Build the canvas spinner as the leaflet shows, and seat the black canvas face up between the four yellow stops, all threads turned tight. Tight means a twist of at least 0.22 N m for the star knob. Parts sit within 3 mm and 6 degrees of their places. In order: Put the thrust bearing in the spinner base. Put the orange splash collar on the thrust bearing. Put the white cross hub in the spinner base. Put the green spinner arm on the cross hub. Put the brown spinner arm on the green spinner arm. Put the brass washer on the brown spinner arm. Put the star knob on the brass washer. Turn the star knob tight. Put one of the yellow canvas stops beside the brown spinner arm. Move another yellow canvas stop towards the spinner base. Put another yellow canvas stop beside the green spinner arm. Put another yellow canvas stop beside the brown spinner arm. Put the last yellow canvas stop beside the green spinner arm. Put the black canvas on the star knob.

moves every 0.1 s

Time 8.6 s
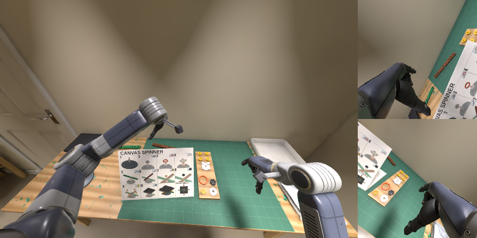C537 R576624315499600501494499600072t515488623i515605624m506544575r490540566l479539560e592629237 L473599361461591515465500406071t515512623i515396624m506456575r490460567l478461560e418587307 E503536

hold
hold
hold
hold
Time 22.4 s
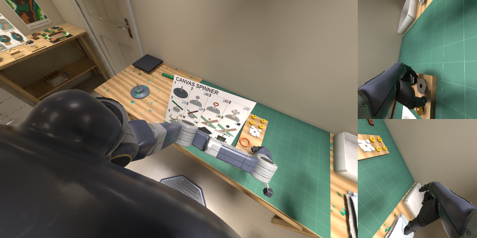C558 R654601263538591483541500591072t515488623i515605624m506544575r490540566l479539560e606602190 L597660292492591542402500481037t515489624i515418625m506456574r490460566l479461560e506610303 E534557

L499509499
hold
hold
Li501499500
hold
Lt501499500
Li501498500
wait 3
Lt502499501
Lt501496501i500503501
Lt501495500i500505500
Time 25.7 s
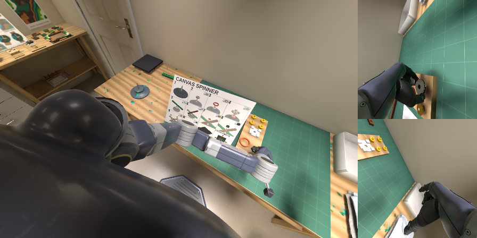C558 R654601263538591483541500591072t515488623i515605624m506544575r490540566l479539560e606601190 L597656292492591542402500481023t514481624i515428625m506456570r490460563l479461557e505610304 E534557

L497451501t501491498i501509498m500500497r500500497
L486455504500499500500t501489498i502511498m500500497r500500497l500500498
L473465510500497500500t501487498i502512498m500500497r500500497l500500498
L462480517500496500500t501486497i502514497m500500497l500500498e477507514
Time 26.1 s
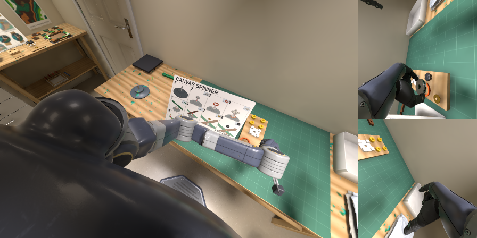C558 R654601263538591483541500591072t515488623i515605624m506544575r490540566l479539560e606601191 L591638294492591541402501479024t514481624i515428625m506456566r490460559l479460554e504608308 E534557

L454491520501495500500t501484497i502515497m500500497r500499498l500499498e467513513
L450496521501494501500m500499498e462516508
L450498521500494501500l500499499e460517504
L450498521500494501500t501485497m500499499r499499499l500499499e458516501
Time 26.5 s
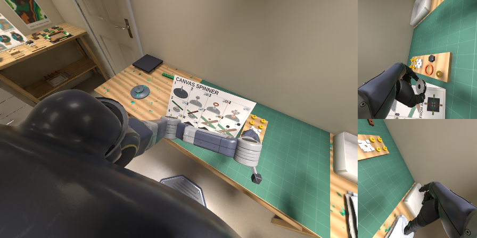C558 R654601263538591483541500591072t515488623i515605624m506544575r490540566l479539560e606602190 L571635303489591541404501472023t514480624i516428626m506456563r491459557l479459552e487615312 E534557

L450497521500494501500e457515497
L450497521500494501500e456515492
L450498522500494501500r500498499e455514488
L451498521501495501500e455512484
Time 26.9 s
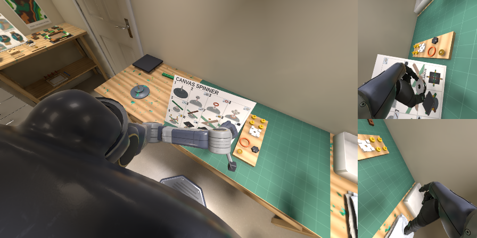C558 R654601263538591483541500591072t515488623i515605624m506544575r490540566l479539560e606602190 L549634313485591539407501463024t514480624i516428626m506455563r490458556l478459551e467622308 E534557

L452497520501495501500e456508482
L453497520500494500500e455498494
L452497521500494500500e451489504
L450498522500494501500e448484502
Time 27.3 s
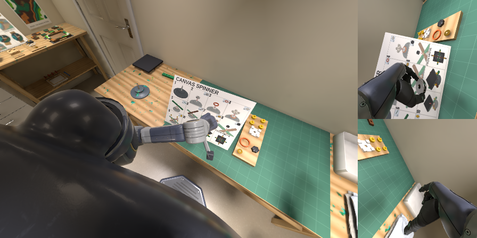C558 R654601263538591483541500591072t515488623i515605624m506544575r490540566l479539560e607602190 L529632322482590539410501456024t514480624i516428626m506455563r490457556l478459551e446622305 E534557

L450498522500494501500e447481496
L451497523499495501500e447478492
L452497524499495501500t501487498i501514497
L454497526500494500500t501488498i501512497
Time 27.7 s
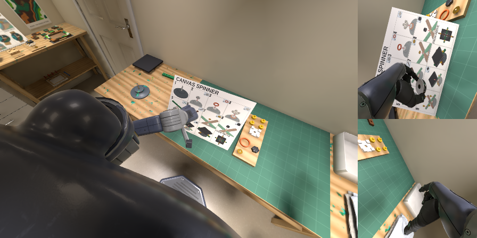C558 R654601263538591483541500591072t515488623i515605624m506544575r490540566l479539560e607602190 L507631333479590537414500449024t514480624i516428626m506455563r490457556l478459551e423612301 E534557

L456497529500494500500t501493499i500508498
L458497533500494501500m500500501r500500501l500500501
L460497536500494501500t501492499i501508499
L462497537500494500500m500500502
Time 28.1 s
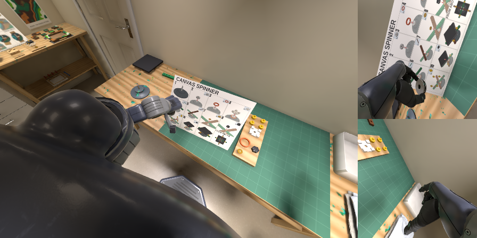C558 R654601263538591483541500591072t515488623i515605624m506544575r490540566l479539560e607602190 L489630347475590534419500441025t515481624i515428625m506455563r490457557l478459552e407601293 E534557

L464496539500495500500t500490499i501510499m500500501
L465496540501495500500t500489498i501511498m500500499
L466497540501494500500t500487498i501513497r500500499
L466497539500494500500t501486498i502514497l500500499
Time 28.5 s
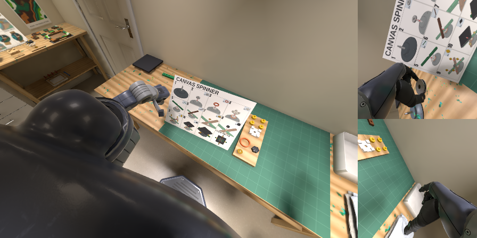C558 R654601263538591483541500591072t515488623i515605624m506544575r490540566l479539560e607602190 L473629365472590532424500435024t514481624i515428626m506455563r490457557l478459552e402594292 E534557

L466496540500495500500t501484497i502515496
L466496540501495500500
L466496539501495500500
L465496539501495500500
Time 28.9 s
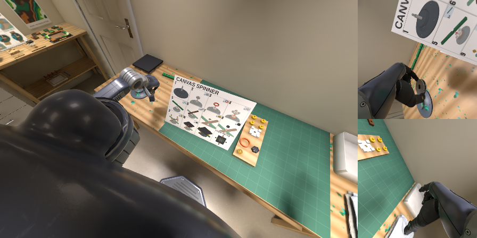C558 R654601263538591483541500591072t515488623i515605624m506544575r490540566l479539560e607602190 L460628381470590530429500429024t514481624i515429625m506455563r490457556l478459551e401589295 E534557

L466496540501495500500
L466497540501494500500
L466496539500494500500
L466496539500495500500
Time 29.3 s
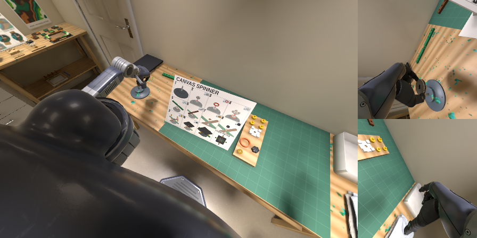C558 R654601263538591483541500591072t515488623i515605624m506544575r490540566l479539560e607602190 L443626401467591527436500423024t514481624i515429625m506455563r490457556l478459551e402585302 E534557

L466496539501495500500
L468500538501495500500e509491522
L469506535501495501500e511492523
L479519524e512503515
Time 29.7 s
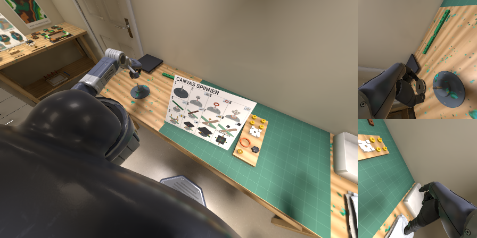C558 R654601263538591483541500591072t515488623i515605624m506544575r490540566l479539560e607602190 L429627419465591524442500418024t514481624i515429625m506455563r490457556l478459551e406581312 E534557

L491533510501499500500e511513506
L498537501e509516501
L500530498
L500517498t501486497i502513497
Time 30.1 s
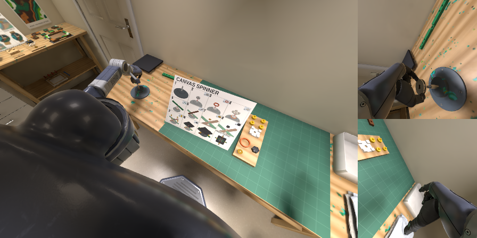C558 R654601263538591483541500591072t515488623i515605624m506544575r490540566l479539560e607602190 L426641422465591524443500418024t514481624i515429625m506455563r490457556l478459551e410587314 E534557

Lt500491499i501508499
Lt500493499i501507499
Lm500500501r500500501l501500501
L500499498
Lm500500502
hold
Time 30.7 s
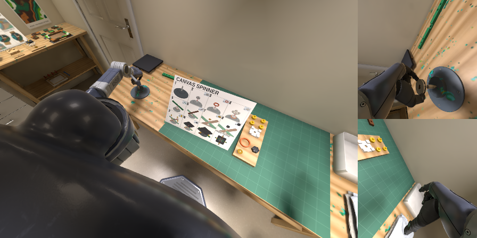C558 R654601263538591483541500591072t515488623i515605624m506544575r490540566l479539560e607602190 L426643421465590524443500418025t514481624i515428625m506455564r490457557l478459552e411588313 E534557

hold
hold
hold
L501498499
hold
hold
L500499499
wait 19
L500500497
L500502495t501492499i500507499r500501501l500500501
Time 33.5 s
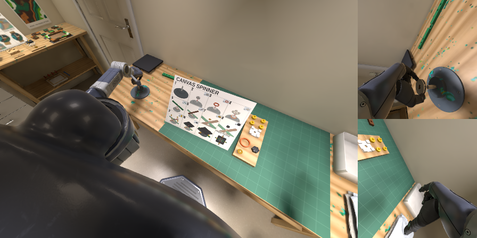C558 R654601263538591483541500591072t515488623i515605624m506544575r490540566l479539560e607602190 L426643421465590524443500418025t514481624i515428625m506455565r490457557l478459552e410588313 E534557

L500505496
L500507498
L500509499
L500508499
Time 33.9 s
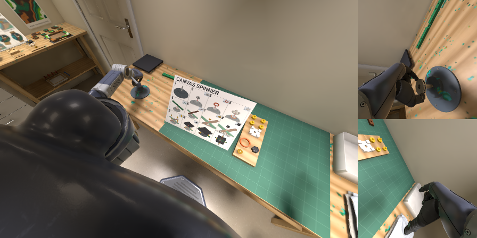C558 R654601263538591483541500591072t515488623i515605624m506544575r490540566l479539560e607602190 L426647421465590524443500418025t514481624i515428626m506455565r490458558l478459553e411590313 E534557

L500505499
L500503499
L500503499
L500502498
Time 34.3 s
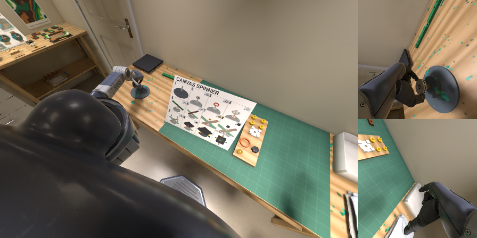C558 R654601263538591483541500591072t515488623i515605624m506544575r490540566l479539560e607602190 L426649421465590524443500418025t514481624i515428626m506455565r490458558l478459553e412591313 E534557

L501501498
L500500499
hold
hold
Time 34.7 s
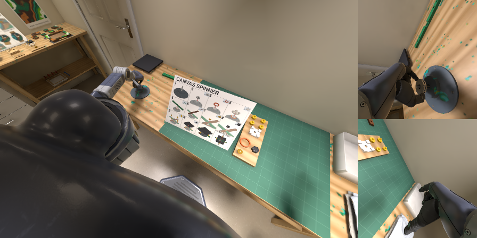C558 R654601263538591483541500591072t515488623i515605624m506544575r490540566l479539560e607602190 L426650420465590524443500418025t514481624i514428626m506455565r490458558l478459553e412591313 E534557

hold
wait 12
Lt499493499i501508499
hold
hold
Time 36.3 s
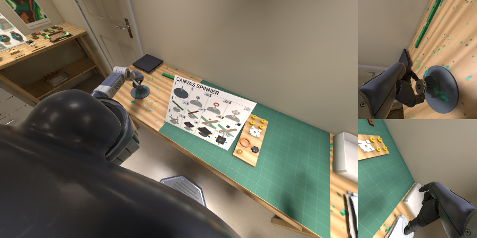C558 R654601263538591483541500591072t515488623i515605624m506544575r490540566l479539560e607602190 L426650421465590524443500418025t513481624i515428626m506455565r490458558l478459553e412591313 E534557

L500506499
L500513499
L500516499
L500514499
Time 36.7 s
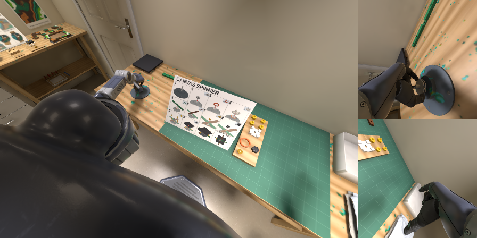C558 R654601263538591483541500591072t515488623i515605624m506544575r490540566l479539560e607602190 L426654421465590524443500418025t513481624i515428626m506455565r490458558l478459553e414594313 E534557

L500508498
hold
Lt502491499i502509498
Lt502489499i501511498m500500499r499499499l500500499
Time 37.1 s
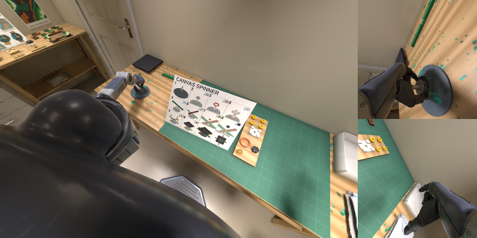C558 R654601263538591483541500591072t515488623i515605624m506544575r490540566l479539560e607602190 L426657420465590525443500418025t513481624i515428626m506455565r490458558l478459553e414595313 E534557

Lt502488498r499499498
Li501511498m500500498
hold
Lt502489498l501500499
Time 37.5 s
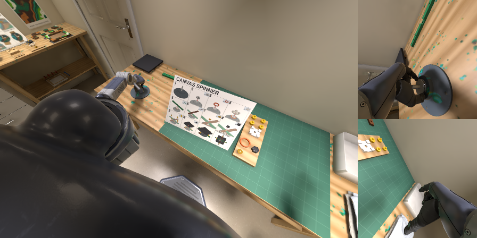C558 R654601263538591483541500591072t515488623i515605624m506544575r490540566l479539560e607602190 L426657420465590524443500418024t513481624i515428626m506455563r489457556l478459552e414595313 E534557

hold
hold
hold
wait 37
Lt501493499i501507499
